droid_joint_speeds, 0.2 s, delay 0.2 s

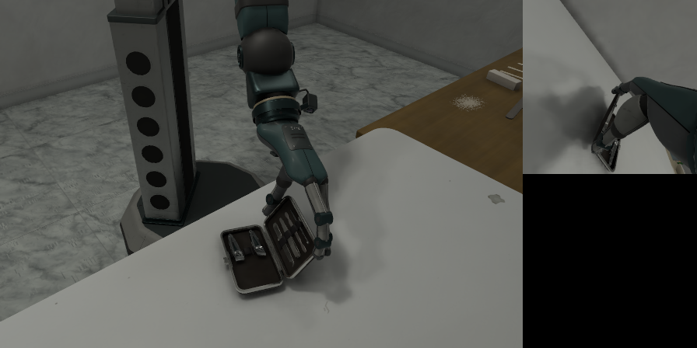R joints 72 85 61 -17 -18, 293 -688 39, -10 -30 -95, 53 -82 20, 96, tips 7 -6 124, 22 114 121, 5 122 117. Torso joints 807. Camera 275 -1113 451, -5 79 -61, 100 8 3

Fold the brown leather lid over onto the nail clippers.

[0.02, 0.02, -0.06, 0.04, 0.19, 0.02, 0.000, 0.000, 0.000, 0.000, 0.000, 0.000, 0.000, 0.000, 0.000, 0.000]
